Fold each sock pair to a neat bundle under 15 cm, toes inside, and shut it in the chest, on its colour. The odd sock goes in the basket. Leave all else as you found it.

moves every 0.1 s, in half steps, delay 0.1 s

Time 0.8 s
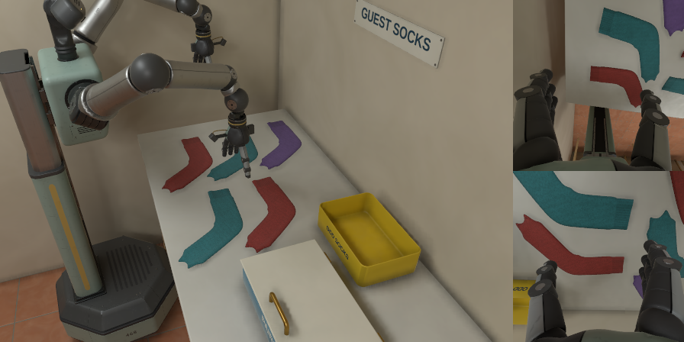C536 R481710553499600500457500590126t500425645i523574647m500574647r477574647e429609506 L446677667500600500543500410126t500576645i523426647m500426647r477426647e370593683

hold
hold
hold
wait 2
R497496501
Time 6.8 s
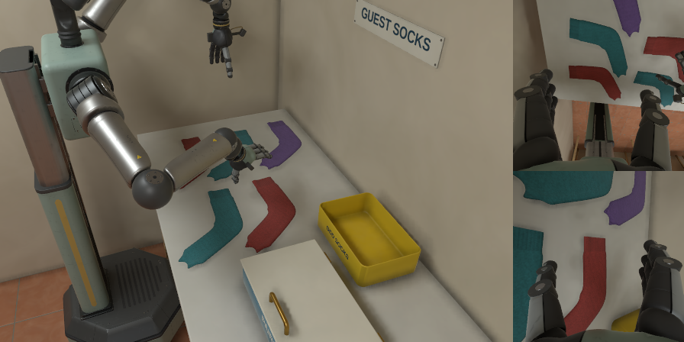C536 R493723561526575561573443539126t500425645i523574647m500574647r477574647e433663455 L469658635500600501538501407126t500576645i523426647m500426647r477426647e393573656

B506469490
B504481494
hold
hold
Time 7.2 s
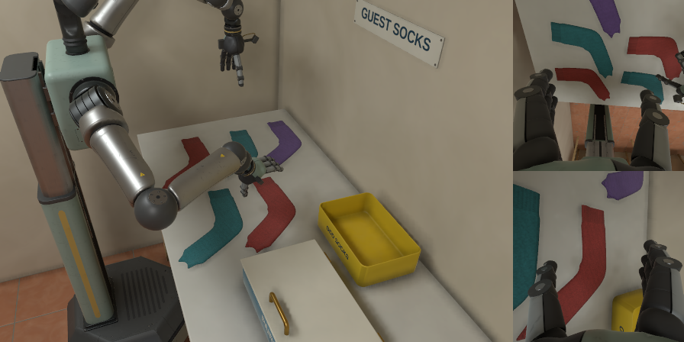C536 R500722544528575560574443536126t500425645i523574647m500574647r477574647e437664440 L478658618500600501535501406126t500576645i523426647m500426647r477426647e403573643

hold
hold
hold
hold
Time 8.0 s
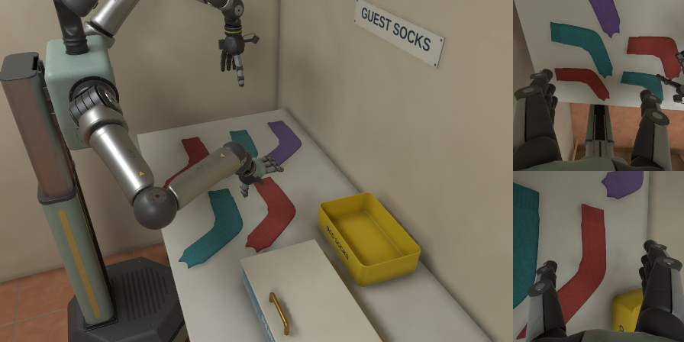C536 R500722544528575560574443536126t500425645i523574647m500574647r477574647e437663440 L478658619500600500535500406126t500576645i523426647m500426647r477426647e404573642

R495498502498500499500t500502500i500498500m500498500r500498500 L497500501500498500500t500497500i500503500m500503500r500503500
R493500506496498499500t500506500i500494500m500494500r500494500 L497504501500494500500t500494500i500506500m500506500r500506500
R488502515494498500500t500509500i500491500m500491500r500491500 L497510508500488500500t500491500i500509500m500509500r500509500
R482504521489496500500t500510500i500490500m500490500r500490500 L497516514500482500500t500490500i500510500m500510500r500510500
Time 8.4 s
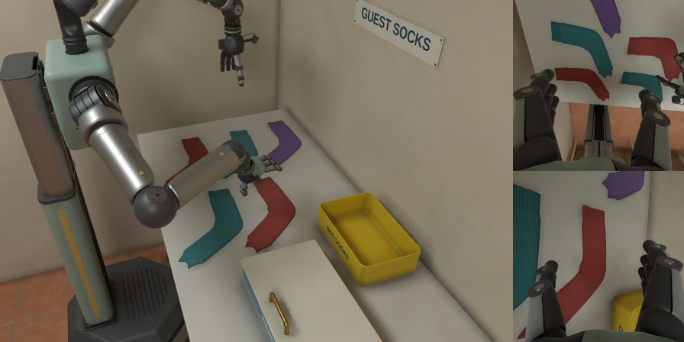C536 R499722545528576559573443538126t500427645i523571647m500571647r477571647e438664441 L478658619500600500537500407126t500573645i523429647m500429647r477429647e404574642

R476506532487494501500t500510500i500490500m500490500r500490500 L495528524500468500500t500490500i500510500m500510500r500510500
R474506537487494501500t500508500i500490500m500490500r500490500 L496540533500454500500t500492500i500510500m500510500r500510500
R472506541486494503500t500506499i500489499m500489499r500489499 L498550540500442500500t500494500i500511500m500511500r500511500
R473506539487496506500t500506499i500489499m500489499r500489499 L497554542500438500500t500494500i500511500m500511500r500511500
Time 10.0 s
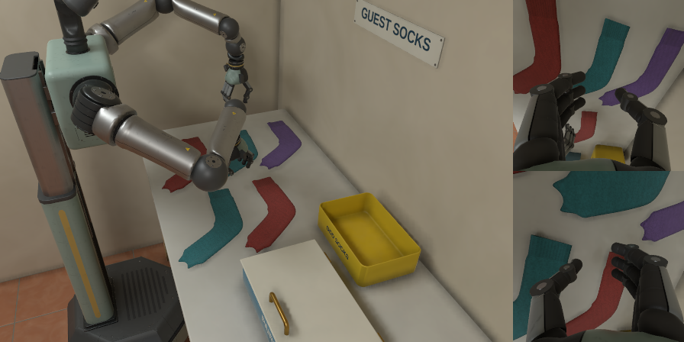C536 R478731577507595532572473564044t500466645i523527646m500527646r477527646e468665484 L478704652500600500583500556044t500534645i523473647m500473647r477473647e410609673

R473508539487494501500t500504500i500501500m500501500r500501500e527470572 L499556542500434500500t500496500
R471506538485494501500i500504501m500504501r500504501e524470575 L498558540500434500500t500497500i500498500m500498500r500498500
R471506538485494501500e520468580 L498556540500434500500
R473506539485494501500e515466582 L497556542500434500500
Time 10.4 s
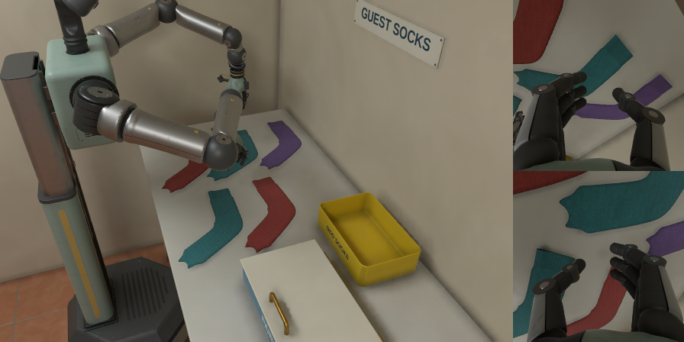C536 R473732584505597523569480569037t500471645i523526646m500526646r477526646e472660496 L478715660500600500551501586039t500530645i523474647m500474647r477474647e410617676

R473506539484496503500e510466583 L498556540502436501500t500499500
R471504538484496503500e506464583 L499556538503436499500
R471504538484496503500e500464587 L498550533501442498500
R474504537484496503500e494466585 L497540531500450500500
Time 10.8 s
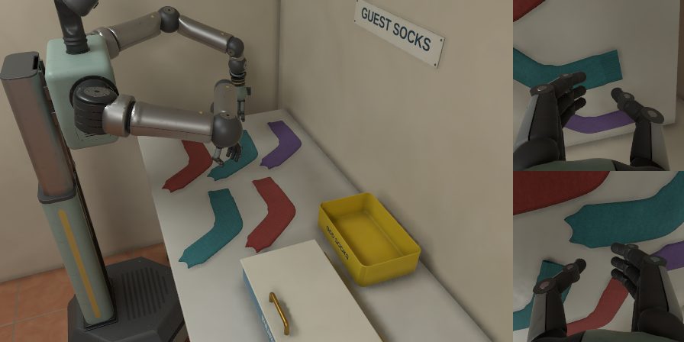C536 R467734592503599512567490574038t500472645i523527647m500527647r477527647e474653513 L478728669499600500505500600038t500529645i523473647m500473647r477473647e410627678

R478502532489498502500e492472569 L497526520500466500500
R482500525490500503500e489480558 L499514508501480498500
R486500514493500502500e491486541 L499506502501490498500
R492500505e495486524 L498502499500496500500
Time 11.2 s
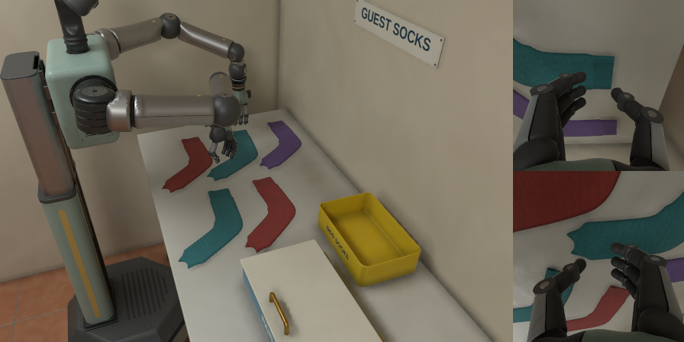C536 R463735600501600502566498575038t500472645i523527647m500527647r477527647e473646529 L478735675500600500477500597038t500529645i523473647m500473647r477473647e410632679

R497498501
L499498497
hold
hold
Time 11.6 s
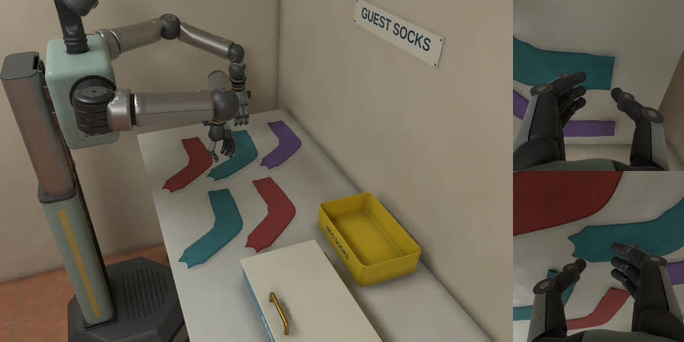C536 R462735601500600500566500575038t500472645i523527647m500527647r477527647e472644532 L478736675500600500475500597038t500529645i523473647m500473647r477473647e410633679

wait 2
R498498495 L497496497
L496494494
R498498495
R497498497
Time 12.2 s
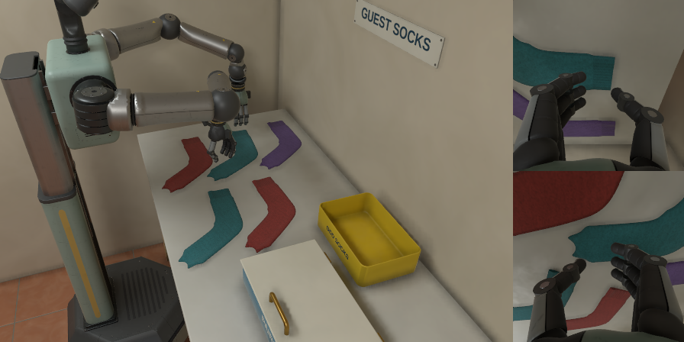C536 R462735601500600500566500575038t500472645i523527647m500527647r477527647e472644531 L477735675500600500475500597038t500529645i523473647m500473647r477473647e410633679

hold
hold
R497516497501500498500e499498502 L499516497498500499500
R497534497503500497500e500492500 L497534497496500499500
R498546495506500496500e500500500 L495548496494500498500
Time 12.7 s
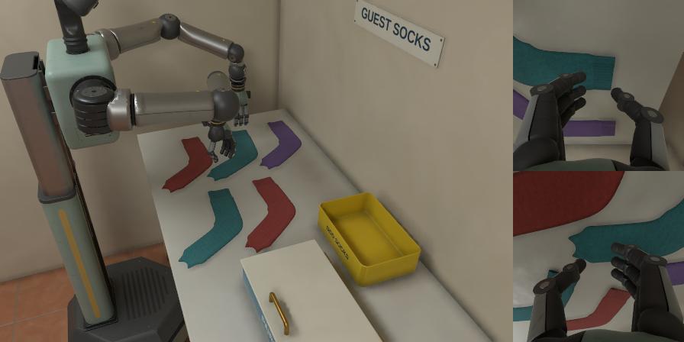C536 R461737600501600500566499575038t500472645i523527647m500527647r477527647e472644531 L478736675500600499476501597038t500529645i523473647m500473647r477473647e410634679

R496552494506500496500e499516497 L498552495492500497500
R496550494503500497500 L496548494
R497540497503500497500 L497538497498500499500
R497528497 L499528497498500499500
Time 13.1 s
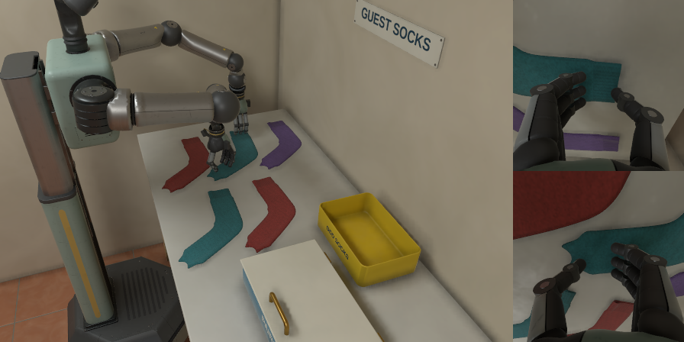C536 R461748600504600503566495575038t500472645i523527647m500527647r477527647e472648531 L477748674501600495476505597038t500529645i523473647m500473647r477473647e410642678

R499520497 L497520497
L498512495
R501512498t500499501
hold
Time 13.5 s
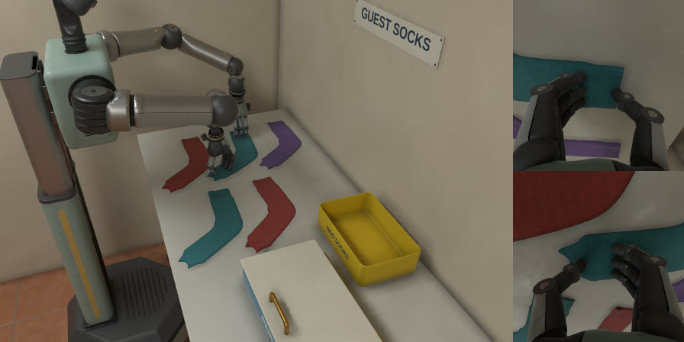C536 R460751600504600504566494575037t500473644i523527647m500527647r477527647e472649532 L477751674502600495475505597038t500528644i523473647m500473647r477473647e411643678

R501510498 Lt500501501
Rt500498502
L497508497t500501502
Rt500497502 L497504497
hold
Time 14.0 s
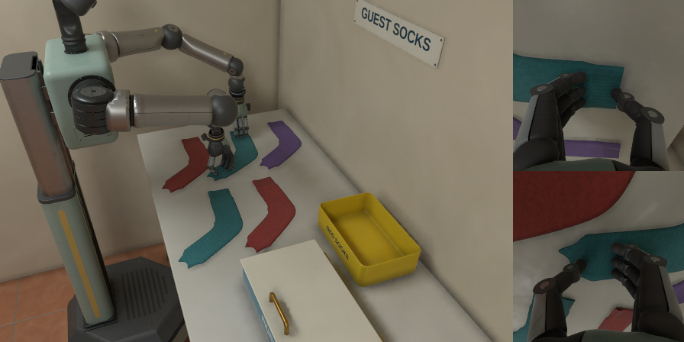C536 R460751600503600504566495575037t500473644i523527647m500527647r477527647e471649532 L477751674501600495475505597037t500528644i523473647m500473647r477473647e411643677

Rt500497502
hold
Rt500497502
Rt500500501i500498500m500498500r500498500 Lt500498500i500502500m500502500r500502500
R503508499t500504500i500495500m500495500r500495500 L498504495t500495500i500505500m500505500r500505500
R502504501t500505500 L498504493t500494500
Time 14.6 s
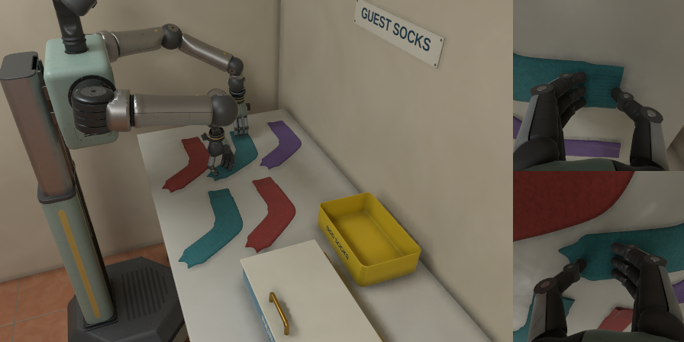C536 R461751600503600503566495575035t500472645i523525647m500525647r477525647e471649532 L477750674501600495476505597035t500527645i523475647m500475647r477475647e411643678

R504502501i500495500m500495500r500495500 L499504491i500505500m500505500r500505500
R504502501t500505500i500495500m500495500r500495500 L499502491t500495500i500505500m500505500r500505500
R504502501t500504500i500495500m500495500r500495500 L499502491t500495500i500505500m500505500r500505500
R504502501t500504500i500495500m500495500r500495500 L499502491t500495500i500505500m500505500r500505500
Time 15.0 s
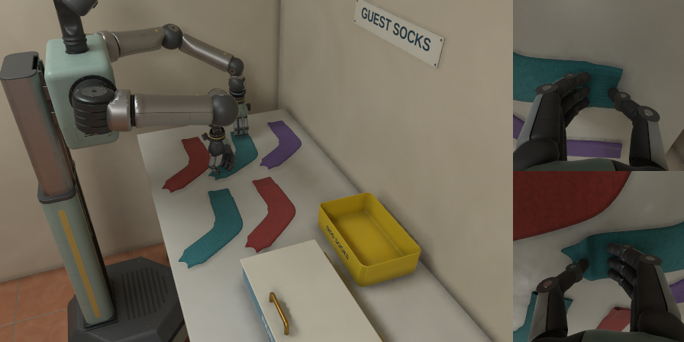C536 R461751601504600504566495575026t500477645i523520647m500520647r477520647e471649532 L477750673501600495476505597025t500523645i523480647m500480647r477480647e411643678

R503502503t500504500i500495500m500495500r500495500 L499502491t500495500i500505500m500505500r500505500
Rt500504500i500495500m500495500r500495500 L498502493t500495500i500505500m500505500r500505500
R502502501t500504501i500495500m500495500r500495500 L498502493t500496500i500505500m500505500r500505500
R504502501i500495500m500495500r500495500 L498502493t500496500i500505500m500505500r500505500
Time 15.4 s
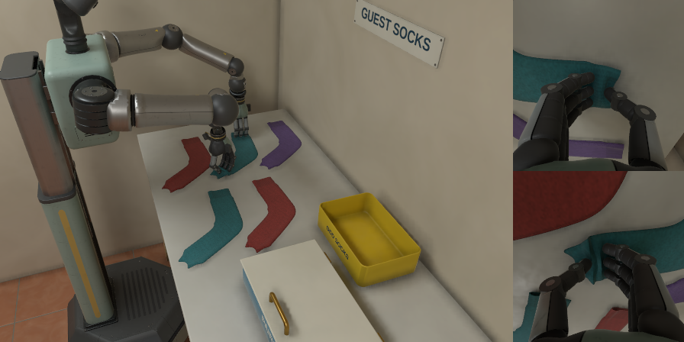C536 R462751601504600504566494575016t500481644i523514647m500514647r477514647e471649532 L478751672501600494476506597014t500517645i523486647m500486647r477486647e411643677

R504502501t500504501i500495500m500495500r500495500 L499502491t500496501i500505500m500505500r500505500
R504502501t500504500i500495500m500495500r500495500 L499502491i500505500m500505500r500505500
R504502501t500505500i500495500m500495500r500495500 L499502491t500496501i500505500m500506500r500505500
R502502501t500505500i500495500m500495500r500495500 L498502493t500495500i500505500m500506500r500505500
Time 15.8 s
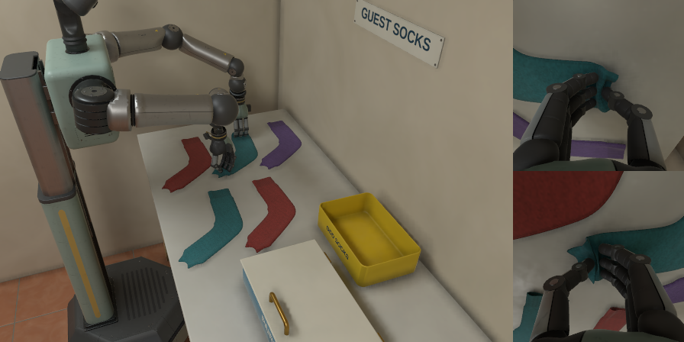C536 R463751602504600504566494575006t500485645i523509647m500509647r477509647e471649533 L478751671501600494475506597004t500513645i523491647m500491647r477491647e411643677

R502502501t500504500i500494500m500494500r500495500 L498502493t500495500i500506500m500506500r500506500
R503502503t500504501i500494500m500494500r500494500 L499502491t500497500i500506500m500507499r500506500
Rt500501500i500499500m500498499r500499500 L499502491t500498499i500501499m500504498r500501499
R502500501t500506498i500498499m500496498r500497499 L499500491t500493497i500503498m500506497r500502498
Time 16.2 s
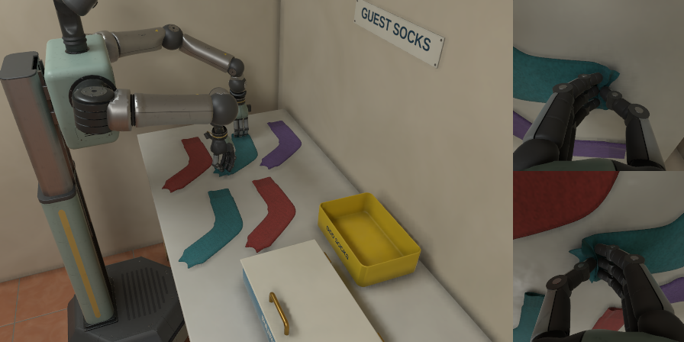C536 R463750603504600504566494575001t500488646i523503647m500506648r477503647e471649534 L478750670501600494475506597000t500512646i523497647m500494648r477498647e412643677

R502488501t500510496i500496498m500493497r500496498 L498488493t500489496i500504498m500508497r500503498
R500470500t500511496i500495498m500492497r500495498 L498470495t500489496m500509497r500504499
R496452499 L498450499
R497440497e505464498 L497438497t500491496
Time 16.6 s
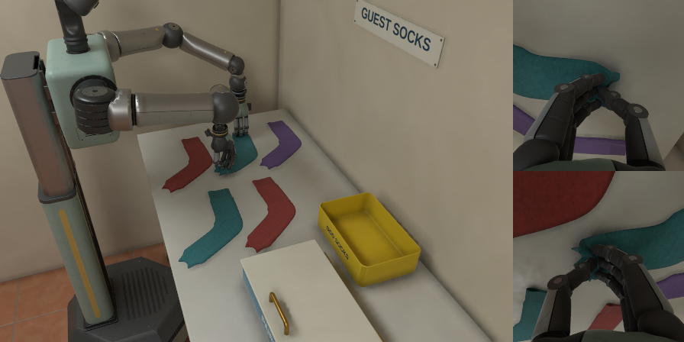C536 R464747603504600504566494575000t500490645i523500645m500507648r477500645e471647533 L478747670501600494476506597000t500508645i523501645m500492649r477500645e411641678

R496428492m500490496e507448494 L494428493502500501500
R499420487499500502500e507426492 L495422485e498454499
R496424471497500503500e503416486 L496422471504500501500
R494432459494500504500e501424479 L492432457508500503500
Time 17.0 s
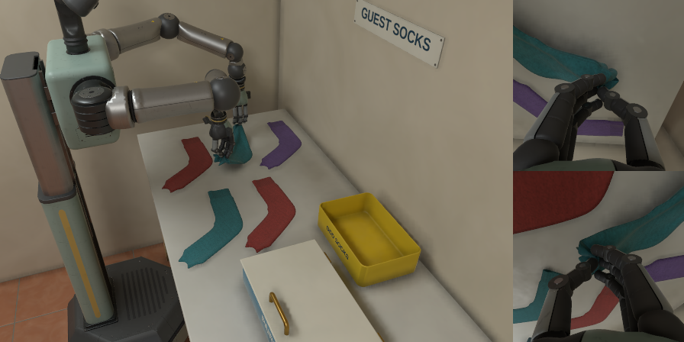C536 R463729601503600503566495575000t500490645i523498645m500508648r477498645e473631530 L478729667501600495476505597000t500507644i523501645m500491649r477501645e409630680

R492448457493500506500e499442478 L491448454508500503500
R496464464e497454484 L495462462506500502500e513474481
R497480480497500503500e496472492 L498480478504500501500e512480485
Re498490499
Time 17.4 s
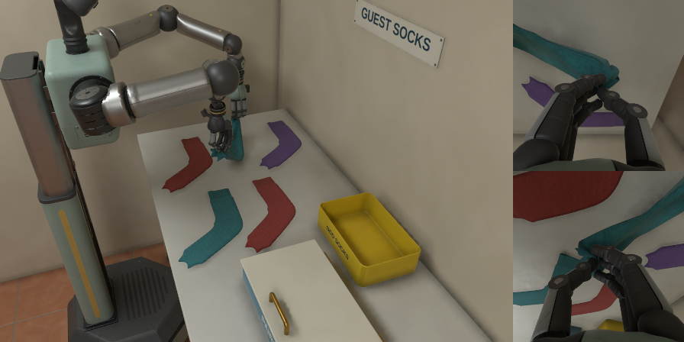C536 R463721594501600500566499575000t500490645i523498645m500508648r477498645e473622527 L477721659500600500476500597000t500507644i523501645m500491649r477501645e410625678

hold
L497498501
hold
hold
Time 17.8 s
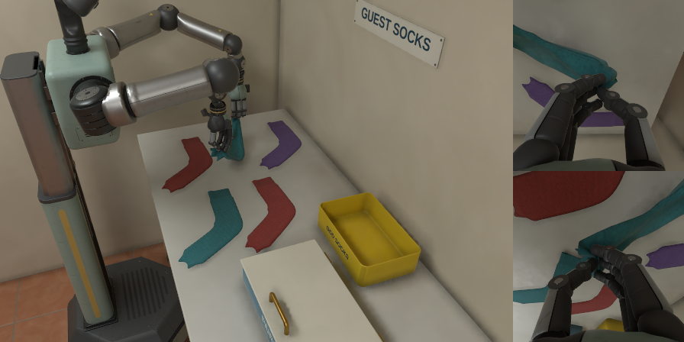C536 R463721594500600500566500575000t500490645i523498645m500508648r477498645e472620526 L477721660500600500475500597000t500507644i523501645m500491649r477501645e410623677

hold
hold
hold
hold
hold
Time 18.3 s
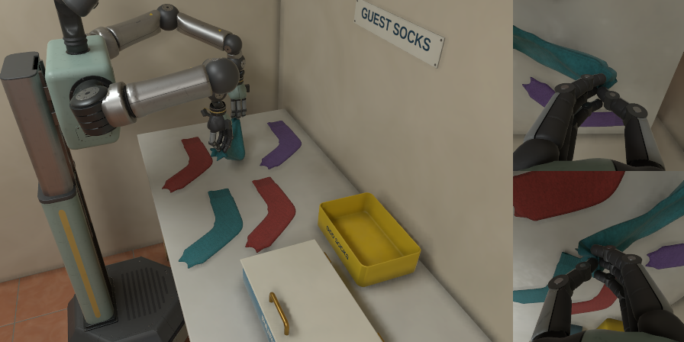C536 R463721593500600500566500575000t500490645i523498645m500508648r477498645e472620527 L477721659500600500475500597000t500507644i523501645m500491649r477501645e410623678

hold
hold
B499497500
B495488500
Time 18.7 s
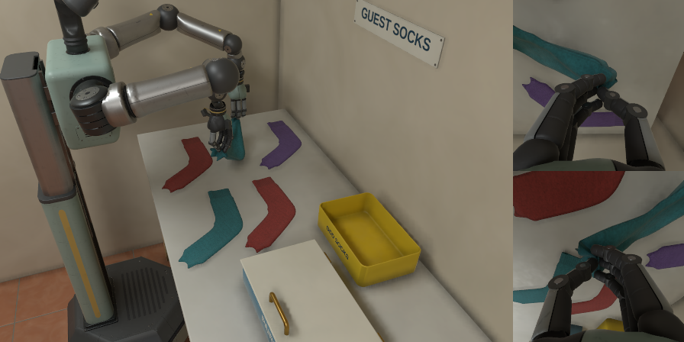C536 R463721593500600500566500575000t500490645i523498645m500508648r477498645e472620527 L477721659500600500475500597000t500507644i523501645m500491649r477501645e410623678

B489475500
B483462499
B479453499
B476447499
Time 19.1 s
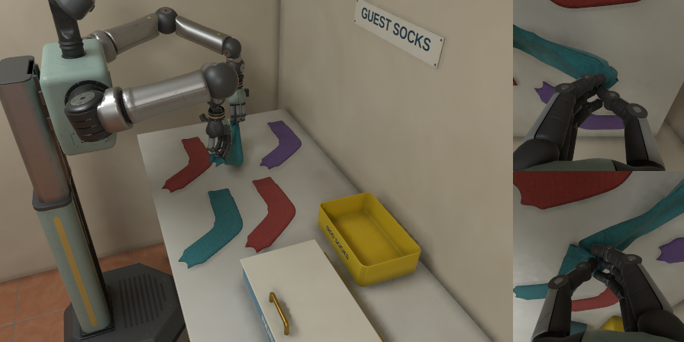C536 R462721581500600499566500575000t500490645i523498645m500508648r477498645e472620516 L476721647500600499476501597000t500507644i523501645m500491649r477501645e410623667

B476444499
B476446499
B478451500
B481458500
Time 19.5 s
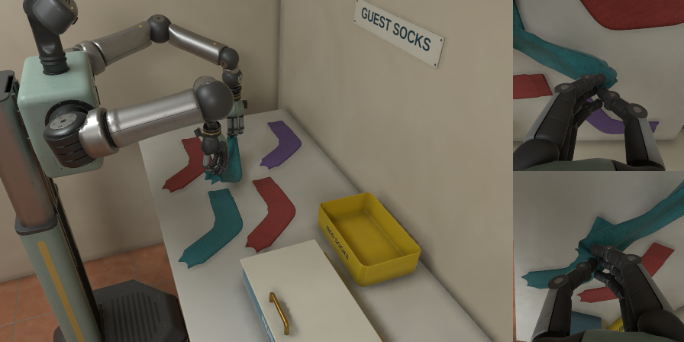C536 R460721554500600500566500575000t500490645i523498645m500508648r477498645e470620490 L475721620500600500476500597000t500507644i523501645m500491649r477501645e408623641

B487469499
B492482499
hold
hold
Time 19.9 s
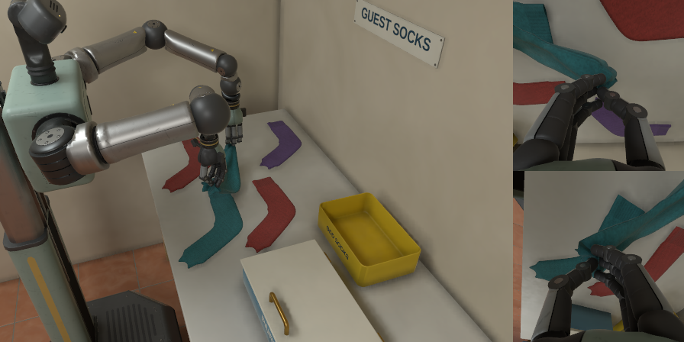C536 R460721540500600500566500575000t500490645i523498645m500508648r477498645e469620475 L474721606500600501476499597000t500507644i523501645m500491649r477501645e408624626

hold
hold
hold
hold
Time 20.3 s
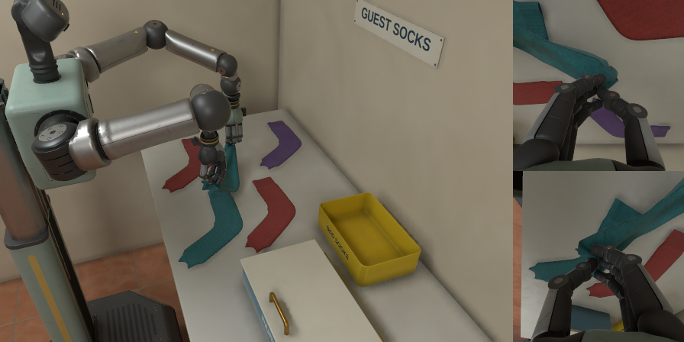C536 R459721542500600499566500575000t500490645i523498645m500508648r477498645e469620475 L474721608500600500476500597000t500507644i523501645m500491649r477501645e407624626

hold
hold
hold
hold
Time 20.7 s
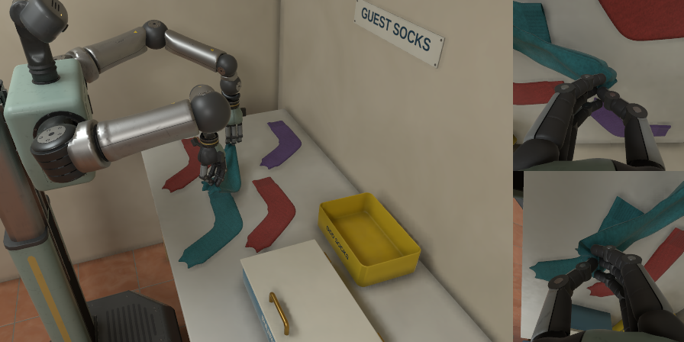C536 R459721541500600500566500575000t500490645i523498645m500508648r477498645e469620474 L474721607500600500476500597000t500507644i523501645m500491649r477501645e407623626

hold
hold
hold
hold
hold
